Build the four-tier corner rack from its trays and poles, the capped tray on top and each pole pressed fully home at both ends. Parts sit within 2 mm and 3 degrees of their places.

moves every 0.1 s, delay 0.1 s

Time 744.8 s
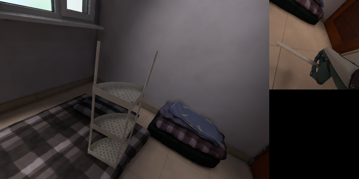C528 R604707319505599488587502549000t517536605i519558606m507544566r491540559l479539554e581628237 E472502

R487464537497480498500
R485462537497480497500
R485460536498480497500
R484458534498480497500
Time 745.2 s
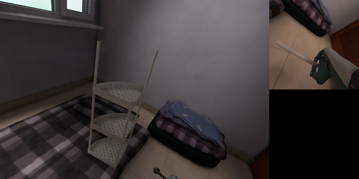C528 R599692335512598486569502572000t517536605i519558606m507544566r491540559l479539554e581626245 E472502

R484457533498481496500
R482455532499481496500
R482454531499481496500
R481452529500480496500
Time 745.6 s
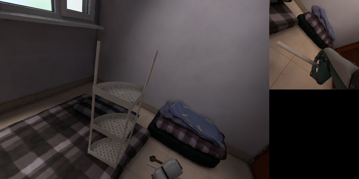C528 R592675349521597488547501588000t517536605i519558606m507544566r491540559l479539554e579623253 E472502

R480451528500480496500
R480450525500481496500
R480449524501481495500
R479449521502481495500
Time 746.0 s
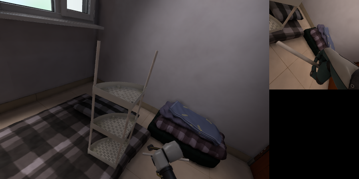C528 R585655361529595495521499598000t517536605i519558606m507544566r491540559l479539554e577619261 E472502

R479447520502481495500
R478447518502482495500
R479447516502482495500
R478447514503481495500
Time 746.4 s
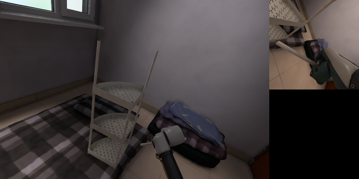C528 R576634369537593506494496600000t517536605i519558606m507544566r491540559l479539554e574615269 E472502

R478445512504481494500
R478446510504481494500
R478447509504481494500
R478448507505482494500
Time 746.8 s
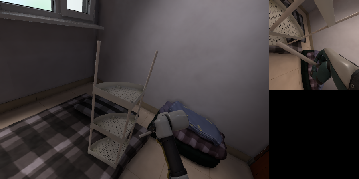C528 R568613375541589521467493594000t517536605i519558606m507544566r491540559l479539554e570609276 E472502

R477448506506482494500
R478449504506482494500
R480452503506483494500
R487469501504489496500
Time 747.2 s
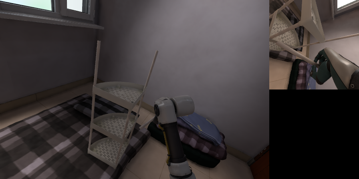C528 R559592379541583538443490582000t517536605i519558606m507544566r491540559l479539554e565603283 E472502

R495487500
hold
hold
hold
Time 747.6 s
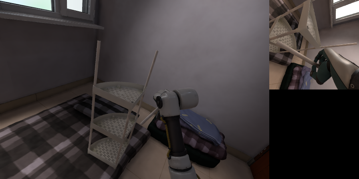C528 R557587379540581543438490577000t517536605i519558606m507544566r491540559l479539554e564602284 E472502

hold
hold
R500498498
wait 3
R491479500502493498500
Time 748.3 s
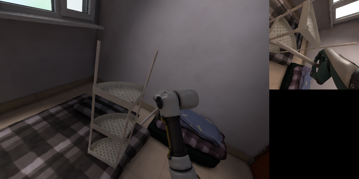C528 R557587379540581543438490577000t517536605i519558606m507544566r491540559l479539554e564602284 E472502

R482461501505486495500
R477450501508482493500
R477455501507482493500
R478456502508483493500
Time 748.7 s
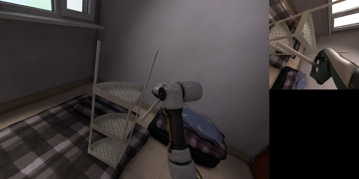C528 R550573381536575556423490563000t517536605i519558606m507544566r491540559l479539554e559595290 E472502

R478458502508483494500
R477460503508482494500
R475461504508482494500
R473464507508482495500
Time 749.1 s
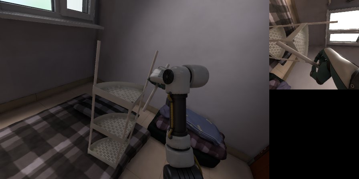C528 R540556383527565572409492541000t517536605i519558606m507544566r491540559l479539554e553586295 E472502

R472468510508483495500
R469473516508482496500
R467481520507482497500
R470497522504485498500
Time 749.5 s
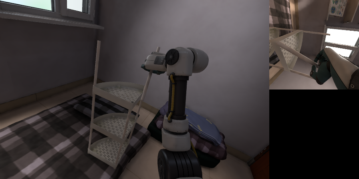C528 R527544389511555583401495516000t517536605i519558606m507544566r491540559l479539554e546575298 E472502

R476512519502489499500
R485522512501494500500
R493520505
R498512501
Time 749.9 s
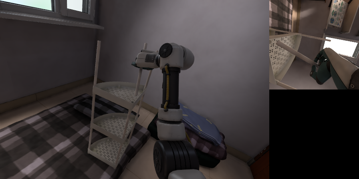C528 R519549396500553585400496503000t517536605i519558606m507544566r491540559l479539554e544575298 E472502

R500503499
hold
hold
R500502499501499500500
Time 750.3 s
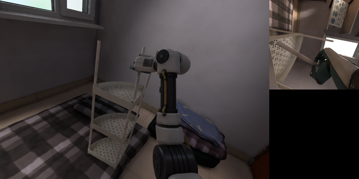C528 R518552397500552585400496503000t517536605i519558606m507544566r491540559l479539554e544576298 E472502

R500507500
R500509501501500501500
R499507501
R499506500
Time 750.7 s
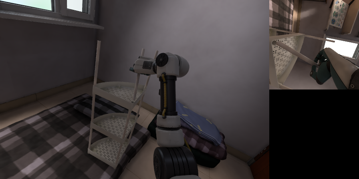C528 R518555398499551586400495502000t517536605i519558606m507544566r491540559l479539554e546579297 E472502

R500506499
R500504499
R500503499
R500501500
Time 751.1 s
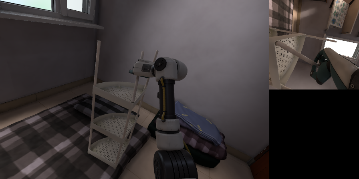C528 R518558398499551586400495502000t517536605i519558606m507544566r491540559l479539554e546581296 E472502

R500500501
R500498503
R499498502501500500500
R499497497505500500500
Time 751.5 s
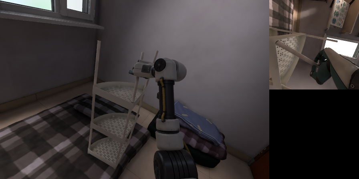C528 R519559399499552586400495502000t517536605i519558606m507544566r491540559l479539554e546580297 E472502

R499495491508500500500
R500494487510500500500
R500493485512500500500
R500494484513500500500
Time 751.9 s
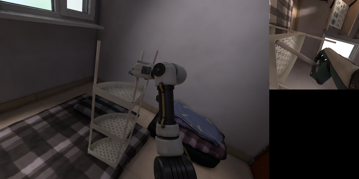C528 R518557396499541591400495502000t517536605i519558606m507544566r491540559l479539554e549588293 E472502

R500494484512500500500
R500495484512500500500
R500496484512500500500
R500497485511500500500
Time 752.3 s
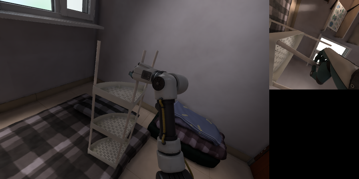C528 R518555390500524597400495501000t517536605i519558606m507544566r491540559l479539554e553598288 E472502

R500497486510500500500
R499498487510500500500
R499499487509500500500
R500499489508500500500
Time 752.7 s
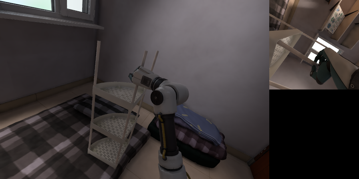C528 R518554385500510599400495500000t517536605i519558607m507544566r491540559l479539554e556604284 E472502

R500499490506500500500
R499500492505500500500
R499501494503500500500
hold
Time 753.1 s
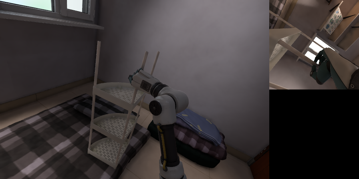C528 R518554382500502600400495500000t517536605i519558607m507544566r491540559l479539554e558608281 E472502

hold
hold
R500500499501500500500
R499500497502500499500
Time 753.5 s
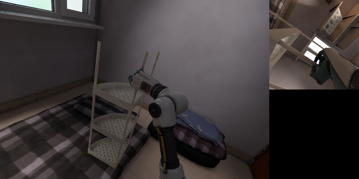C528 R518554381500501600400494500000t517536605i519558607m507544566r491540559l479539554e558608280 E472502

R499499496502500499500
R499499496502500500500
R499499496502500500500
R499499496502500500500
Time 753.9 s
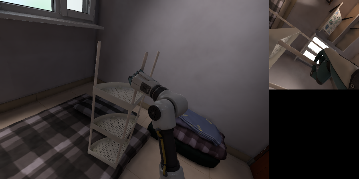C528 R518553380500497600400495500000t517536605i519558607m507544566r491540559l479539554e559609279 E472502

R499499497502500499500
R500500497
R500502498501500500500
R500505498
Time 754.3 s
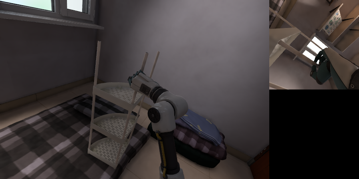C528 R518554379500495600400495500000t517536605i519558607m507544566r491540559l479539554e559610278 E472502

R499507499
R499509500
R499510500
R499512500
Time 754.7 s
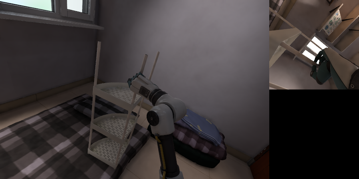C528 R518556379500495600400495500000t516536605i518558607m507544566r491540559l479539554e560612277 E472502

R499511500
R500511500
hold
hold
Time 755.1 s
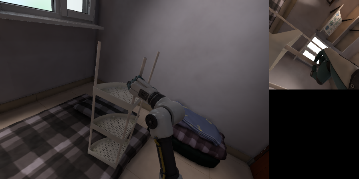C528 R518559379500494600400495500000t516536605i518558607m507544566r491540559l479539554e560613276 E472502

R499503501
R499501501
hold
hold
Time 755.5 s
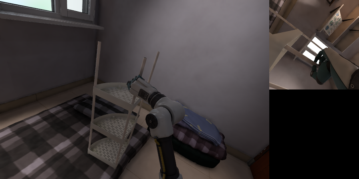C528 R518559379500495600400495500000t516535605i518558607m507544566r491540559l479538554e560613276 E472502

Rt503512493i503487493l500499500
Rt501504498i501495498l500499500
Rt500499500i500501500l500501500
Rt500497502i500503500l500501500
Rt500495501i499504499
Rt500490499i499512499m500500504r500500503l500500502
Rt501490500i499510500m500500506r500500504l501499502
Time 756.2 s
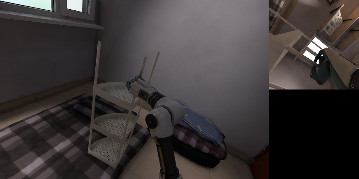C528 R518560379500496600400495500007t516531606i518562607m507544566r491540559l479539554e560613275 E472502

Rm500500506r500499503l500501504
Rt501498501m500500504r500500502l500501503
Rm500500503r500500502l500501503
hold
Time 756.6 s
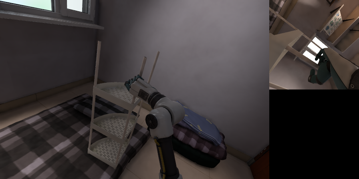C528 R518559379500495600400495500019t517523607i517571607m507543573r491540563l479539558e560613275 E472502

Rr500500502
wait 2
Rr499501501
hold
R500498497
R500498490
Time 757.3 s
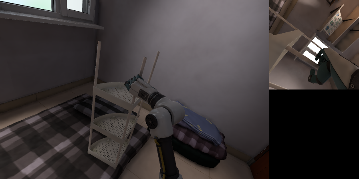C528 R518559379500495600400495500019t517523607i517571607m507543574r490540566l479539559e560613275 E472502

R500497481
R500494475
R500488474
R500479476
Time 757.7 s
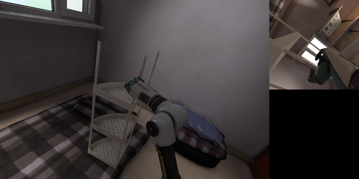C528 R518557370500495600400495500019t517523607i517571607m507543574r490540566l479539559e562615272 E472502

R500472479
R499472483
R499478487
R500487492
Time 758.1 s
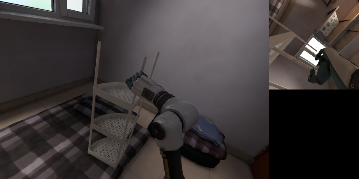C528 R518548363500495600400495500019t517523607i517571607m507543574r490540566l479539559e561613275 E472502

R500494497
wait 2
Ri500500501
Rt500498503i499503506m499500504r500500501
Rt500489513i500514515m499503520r500498512l501498505
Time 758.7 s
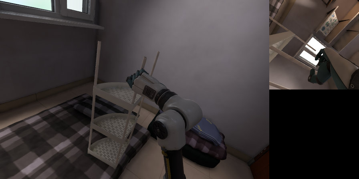C528 R518547363500495600400495500020t517522607i517572610m506543575r490540566l479539559e561613276 E472502

Rt502477517i501526516m498524542r498512541l501500525
Rt498470511i503528508m498555543r496543553l497524545
Rt498478503i505517501m499551526r497567537l491558538
Rm500536507r500547513l493558516
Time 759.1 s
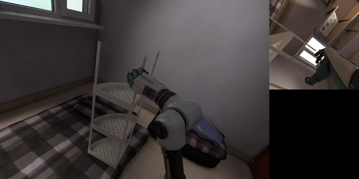C528 R518547363500495600400495500090t516492624i519604624m504590625r486581623l475565608e561613276 E472502

Rt499496499i502502500m500516500r501523500l496538495
Rr501509498l501512495
Rl500506496
Rr500503499
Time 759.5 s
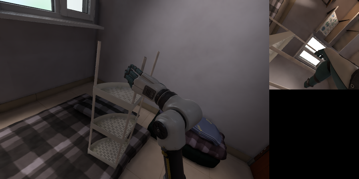C528 R518547363500495600400495500096t515488623i521605624m504606625r488606622l473600605e561613276 E472502

hold
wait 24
R503491494500502503500t500516501i500489501m500489500r500489500l500490505
R508484489500505506500t500517501i500488501m500488500r500488500l500489505
R512476485500507510500t500514501i500488500m500488500r500488500l500489504
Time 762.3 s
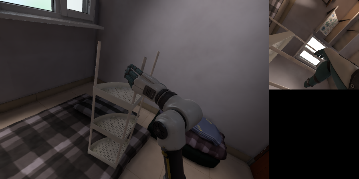C528 R519545361502495600400492502086t515497624i521598626m504600625r487600622l472595607e561612276 E472502

R515474484500509512500t500513500i500490500m500488500r500488500l500488501
R518473485499510515500t500514500i500489500m500488500r500488500l500490500
R520473487499510516500t500512500i500489500m500488500r500488500l500493499
R520475490498510516500t500503500i500489500m500489500r500489500
